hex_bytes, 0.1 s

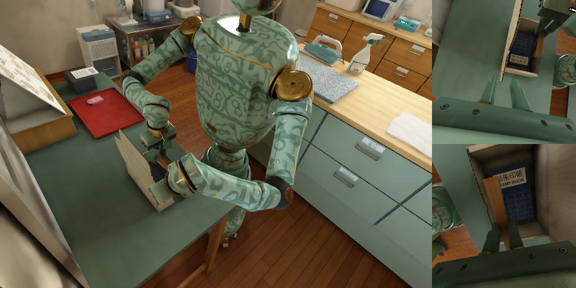R -123 671 588, 0 100 1, -74 1 -67, 16. L -74 586 381, -32 87 37, 75 -1 66, 26. Base. Camera 785, 9 71 70, 99 -12 0

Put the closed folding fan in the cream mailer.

896803844800800800E69800800800800800800C25800800800
